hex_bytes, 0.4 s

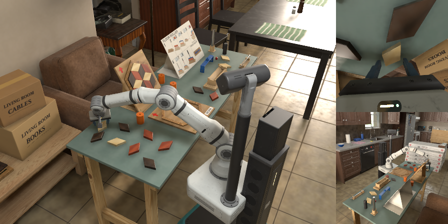R -386 1144 1441, -11 89 44, -97 1 -24, 62. Base. Camera 1179, 0 60 80, 100 0 0

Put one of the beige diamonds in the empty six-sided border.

8278058458008008006EB800800800
